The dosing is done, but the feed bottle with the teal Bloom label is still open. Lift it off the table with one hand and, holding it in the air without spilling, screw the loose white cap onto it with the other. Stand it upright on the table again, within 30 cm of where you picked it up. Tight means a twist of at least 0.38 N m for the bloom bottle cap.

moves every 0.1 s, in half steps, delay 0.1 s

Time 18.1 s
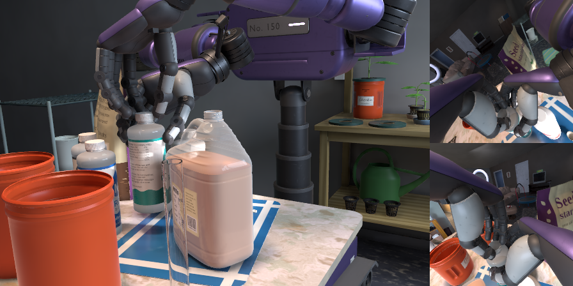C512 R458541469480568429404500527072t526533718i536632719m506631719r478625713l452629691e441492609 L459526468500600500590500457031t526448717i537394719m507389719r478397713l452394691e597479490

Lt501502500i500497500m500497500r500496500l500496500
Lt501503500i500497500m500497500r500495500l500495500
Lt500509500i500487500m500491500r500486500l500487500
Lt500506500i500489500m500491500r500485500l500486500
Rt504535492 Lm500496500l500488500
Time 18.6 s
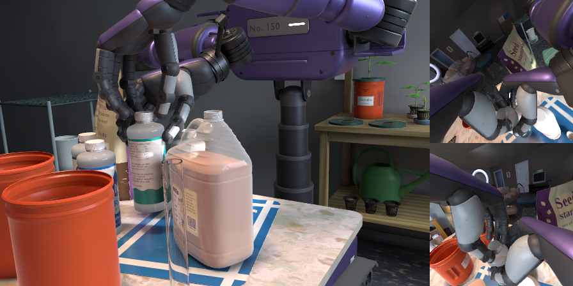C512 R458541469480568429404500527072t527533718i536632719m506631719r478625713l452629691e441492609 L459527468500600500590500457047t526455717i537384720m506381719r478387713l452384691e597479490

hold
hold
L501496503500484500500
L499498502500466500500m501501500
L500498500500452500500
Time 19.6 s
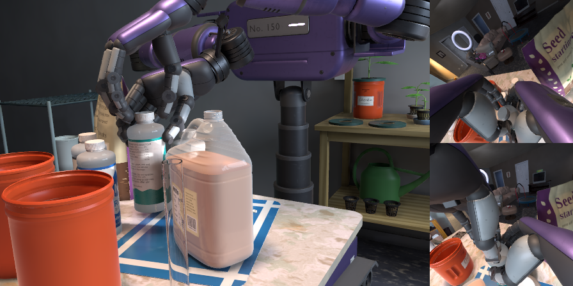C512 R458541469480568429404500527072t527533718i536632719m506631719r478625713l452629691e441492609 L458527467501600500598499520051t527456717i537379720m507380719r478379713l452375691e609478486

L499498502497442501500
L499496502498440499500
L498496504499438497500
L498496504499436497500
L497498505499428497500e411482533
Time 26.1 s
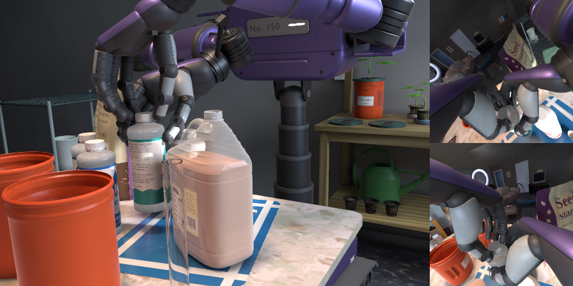C512 R458541469480568429404500527072t526533717i536632719m507631719r478625713l452629691e441492609 L458527467500600500590500457046t525454717i538382720m507382719r478385713l452381692e596480491

Lt501501500
hold
L503496504500488500500e481498506
L503496504500468500500
L501494503500454500500
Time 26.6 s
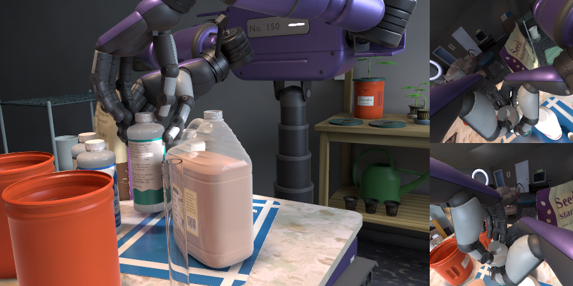C512 R458541469480568429404500527072t526533717i536632719m507631719r478625713l452629691e441492609 L458528467501600500593500463050t526456717i537379720m507380719r478379713l452376692e597479490

L500494504499446502500e530500491
L500494504499444502500
L502494505498444504500
L502494505498444504500
L500496504499446502500
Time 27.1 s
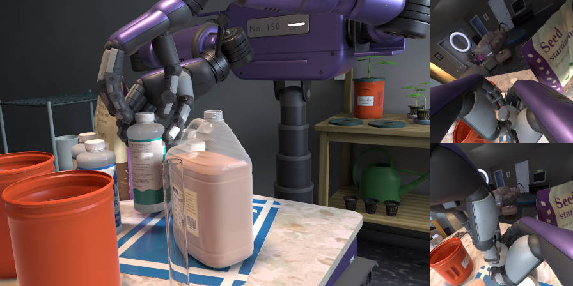C512 R458541469480568429404500527072t526533717i536632719m507631719r478625713l452629691e441492609 L458528467501600500599500516050t526456717i537379720m507380719r478379713l452376692e609476486

L499496502500446500500
L498496504500442500500
L500498504499438497500
L500496504499436497500
L498496504499432497500
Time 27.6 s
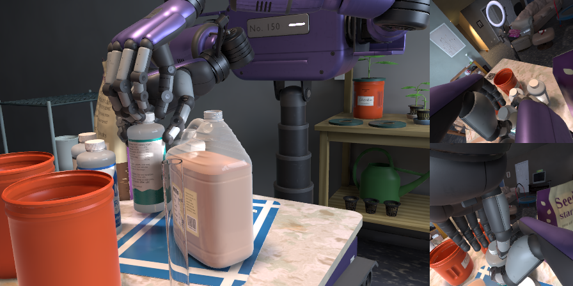C512 R459541469480568429404500527072t526533717i536632719m507631719r478625713l452629691e441492609 L458528467499600501573500569050t526456717i537379720m507380719r478379713l452376692e608472487

L498498504498424495500
L498498504498418495500e376484553
L498498504498414495500
L498494504499416493500
L500498504499436493500e382496571
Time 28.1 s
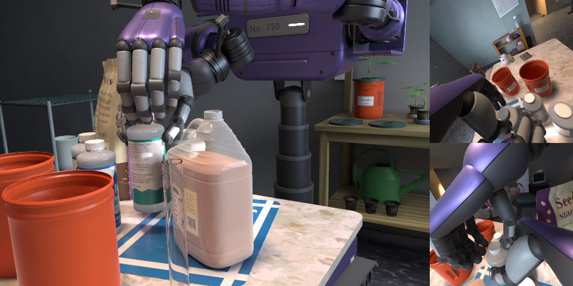C512 R458541469480568429404500527072t526533717i536632719m507631719r478625713l452629691e441492609 L457527466497600501503499600050t526456717i537379720m507380719r478379713l452376692e587468495

L500498504497460494500
L503496504496482495500
L503500506497496496500
L503500504
hold
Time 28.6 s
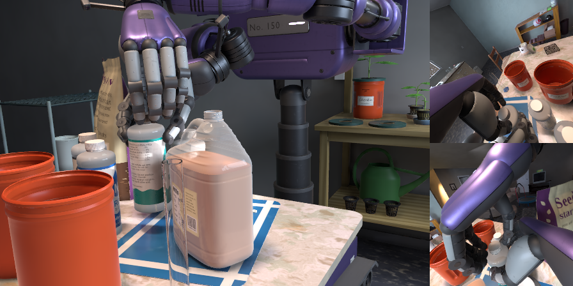C512 R458541469480568429404500527072t526533717i536632719m507631719r478625713l452629691e441492609 L457527467500600500476500597050t526456717i537379720m507380719r478379713l452376692e571466505

Lt500496500i500507499m500505500r500505500l500505500
hold
Lt500496500i500506500m500505500r500505500l500505500
Lt500497500i500504500m500505500r500505500l500505500
Lt500497500i500504500m500505500r500505500l500506500
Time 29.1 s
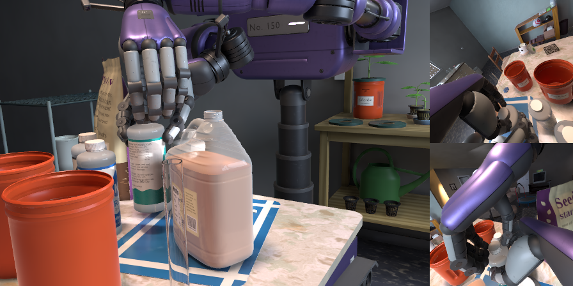C512 R458541469480568429404500527072t526533717i536632719m507631719r478625713l452629691e441492609 L457527466500600500476500597040t526452717i537386719m507386719r479385713l452381692e572466505

Lt500497500i500505500m500505500r500505500l500506499
Lt500501500i500499500m500505500r500505500l500506499
Li500499500m500501500r500505500l500506500
Lt501486497i500508498m500503499l500503500
Rt505534493 Lt502476494i499514496m501505497
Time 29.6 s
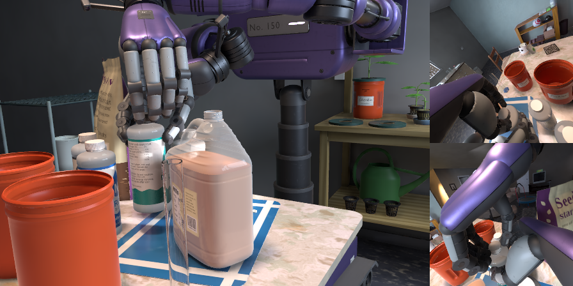C512 R458541469480568429404500527072t526534717i536632719m507631719r478625713l452629691e441492609 L457527466500600500476500597037t526452717i537388720m507391720r479393713l452391691e572466505

L502498505500504500500t501484497i500509498m500504498
L503498504500520500500t501483496i499511497m500506498
L503498504500542500500t502480494i499513496m500507497
L504498505502566501500t502476493i499515496m501508497e568514456
L504498505502582501500t502473492i499517495
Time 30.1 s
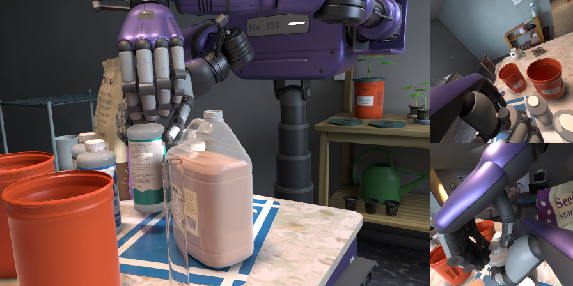C512 R458541469480568429404500527072t526533718i536632719m507631719r478625713l452629691e441492609 L457528467501600499499501600032t527447717i537389719m506391719r479394713l452391691e577466501

L504498505503588504500t503470490i499518494m501509496e598526450
L505494503504588505500t503469490i499519494m501510496e589520458
L507494504504580505500e575522469
L507496504503570506500e557530478
L504500505503566506500e540538485
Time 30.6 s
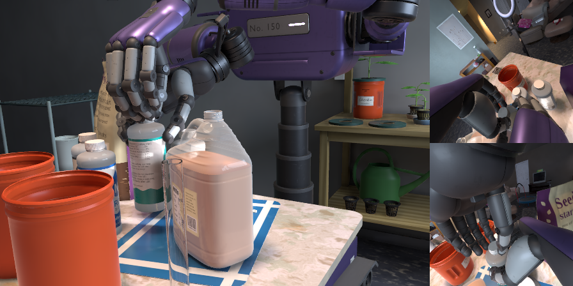C512 R459541469480568429404500527072t527533718i536632719m507631719r478625713l452629691e440492609 L457527467503600499572499570031t526447717i537389719m507390719r479394713l452391691e602468489

L505496503503562506500
L505496503504560505500
L505496503503556504500
R501494503499500502500 L504498502503550504500
L504498502503546504500
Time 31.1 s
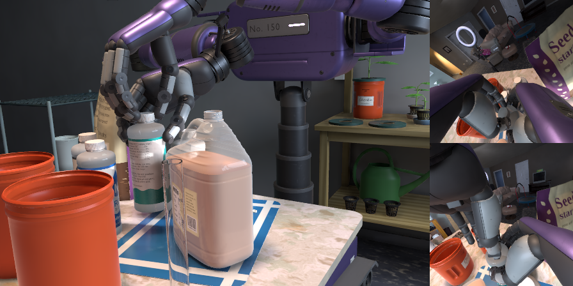C512 R458541469480568429404500527072t527533718i536632719m507631719r478625713l452629691e440492609 L458528467501600499599499517031t526447717i537389719m507390719r479394713l452391691e610474486

L504498502502544501500e454518514
L503498504502544501500
L503498506500544500500
L503500506500542500500t495470490i499521493
L503500506500538500500t492471490i499522493
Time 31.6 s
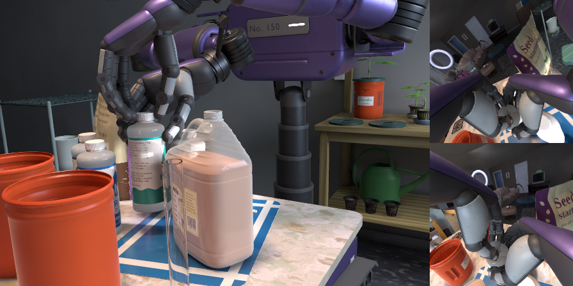C512 R458541469479567429404500528072t528533718i535632719m506630719r478625713l452629691e441492608 L458527467500600500597500474029t536445717i537387720m507393718r479394713l452391691e604478488

Rt501535492 L503498506501530498500t489471491i499523493m500506498
L503498508501518498500
Lt486472491m501505498
R502494501 L503498506
R502494505500500500500t499535493i501479497 L504498505500500500500t484473490i500525492
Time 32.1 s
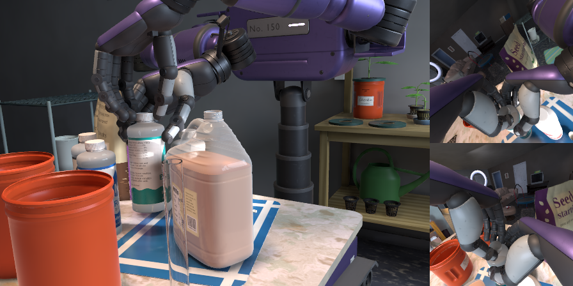C512 R458541469478567429404499530072t529533718i535632719m506630719r478625713l452629691e442492608 L458528467499600500591501458028t538444717i536386720m506394718r479394713l452391691e597479490

hold
Lt483473490
hold
Lt482473490
Lt487477492i500521494m501505498
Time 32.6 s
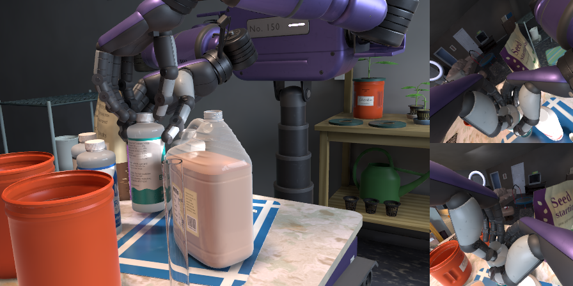C512 R458541470476567430405499532072t528532718i536631719m506630719r478625713l452629691e443493607 L458528467499600501592501460028t536444716i536386720m506394718r479394713l452391691e598479490

L504496505t493490497i500509498m501502499
Rt499536492 L503494504t500501500i500499500m500499500
Lt500502500i500498500m500498500r500498500l500498500
L502492505t498503500i500498500m500496500r500496500l500496500
Lt498504500i500497500m500495500r500495500l500495500
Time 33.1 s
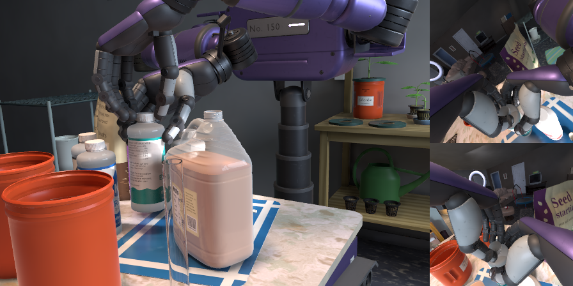C512 R458541470477567430405499531072t524533718i536632720m507631720r478625713l452629691e442493607 L458528467499600501591501459033t539447717i536383720m506393718r479393713l452390691e598479490

L502490505t494510500i500493499m500488500r500486500l500485500
R503496504500502500500 L504482502t491511501i501495499m500488501r500487500
R504500502499506502500t506535492 L504468500t492507501
R506508501499512502500 L512448490t495502501i501500500m501497501
R508516502500518500500 L520432474t498499500i500501500
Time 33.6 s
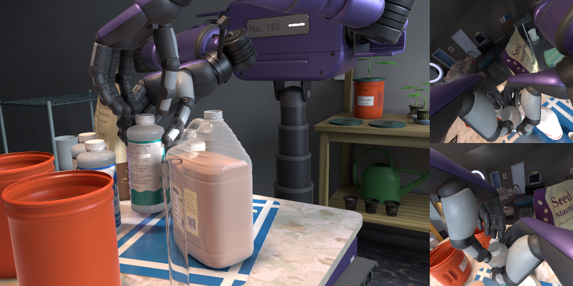C512 R458542469475567430406499533072t523533718i536632720m507631720r478625713l452629691e443493607 L458523467499600501591501458054t529459718i537378719m506378719r478378713l452374691e597478490

R507526504499522502500 L535438450t498499500
R510532503497520501500 L547460432
R508534502497514501500e556528479 L554482422e464472513
R504530502499508502500e538518488 L558490420e459468519
R500518504t506534493 L554488427
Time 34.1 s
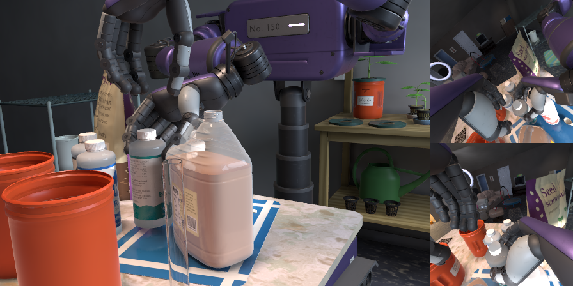C512 R459551469464567435412499548072t524533718i536632720m507631720r478625713l452629691e456499602 L469512449498600501591502458053t526458718i537379719m507378719r478377713l452374691e597470491

R503506506 L546488443
R503500506 L534494461
L524498476
L513500493
hold
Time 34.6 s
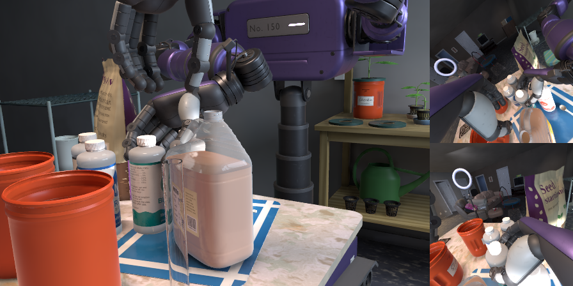C512 R459554469464567435413499548072t525533718i536632720m507631720r478625713l452629691e458500601 L478510435498600502591503458053t526458718i537379719m507378719r478377713l452374691e595465492

hold
hold
hold
hold
R501496503t504521497i500487498m500492498
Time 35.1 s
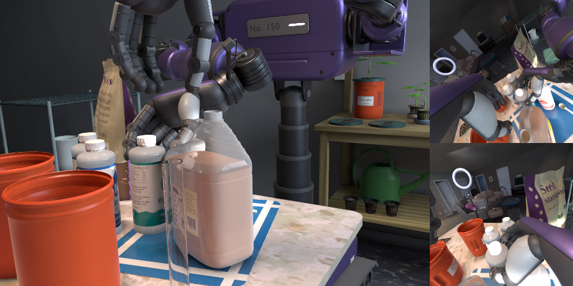C512 R459554469464567435413499548072t525533718i536632720m507631720r478625713l452629691e458500601 L477510435499600501591501458053t526458718i537379719m507378719r478377713l452374691e595464492

Rt501504500i500498500m500499500
Rt500499500i500501500m500501500r500501500l500501500 L505498507
Rt500498500i500503500m500503500r500503500l500503500
Rt500498500i500503500m500503500r500505500l500505500
Rt501494500i500505500m500506500r500509500l500509500
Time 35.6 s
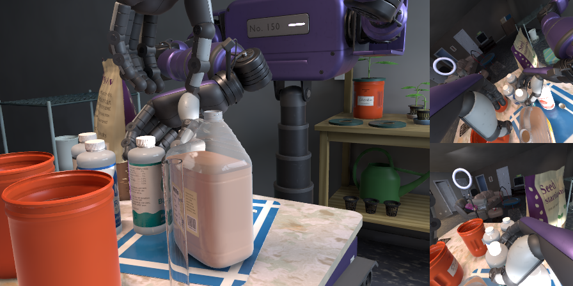C512 R458554469464567435413499548079t525530718i537635720m507634720r478627713l452631691e458500601 L477510435499600501591501458053t526458718i537379719m507378719r478377713l452374691e595464492

Rt501489499i500511499m500511499r500516500l500515500
Rt501491499i500508499m500508499l500513500
Rt501496500i500503500
hold
R503496504
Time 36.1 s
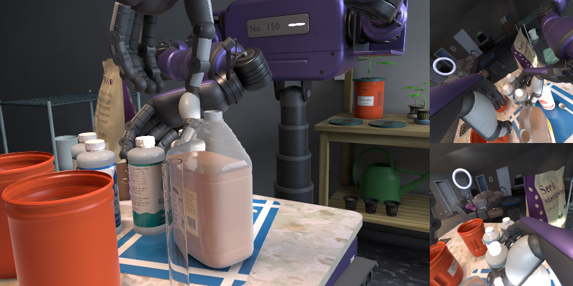C512 R458554469464567435413499548098t526520717i537644720m507644719r478644713l452648691e458500601 L477510435499600501591501458053t526458718i537379719m507378719r478377713l452374691e595464492

R503490506i500499500
R506478510
R510462516
R515448523e496480498
R517434529e496472495
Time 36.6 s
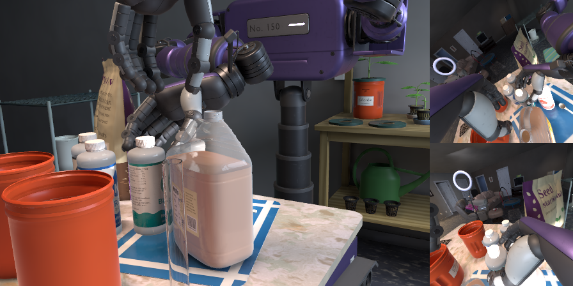C512 R460548472464567435412499548097t526520718i537643720m507644719r478644713l452648691e456499602 L477510435499600501591501458053t526458718i537379719m507378719r478377713l452374691e595464492

R514420530e492468498
R514414525e498464495
R512414520e501448494
R509422514e504430493
R506434510e505430494
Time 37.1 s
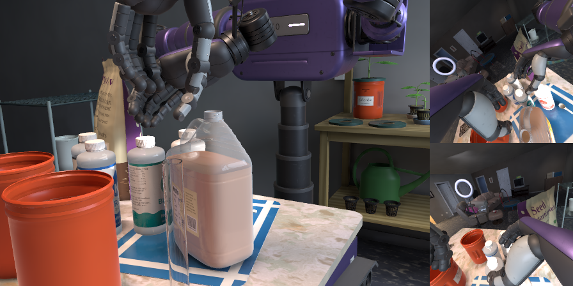C512 R464527478464567435412500548097t526520718i537643720m507644719r478644713l452648691e451487602 L477510435499600501591501458053t526458718i537379719m507378719r478377713l452374691e594464492

R503456506e506454497
R503474504e509478496
hold
R501496503
hold
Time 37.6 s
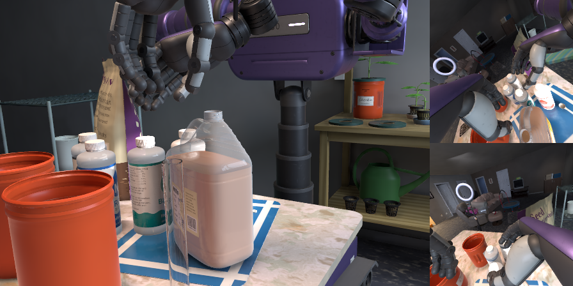C512 R464519479464567435413499548097t526520718i537643720m507644719r478644713l452648691e451475602 L478510435499600501591501458053t526458718i537379719m507378719r478377713l452374691e595464492

hold
hold
hold
hold
hold
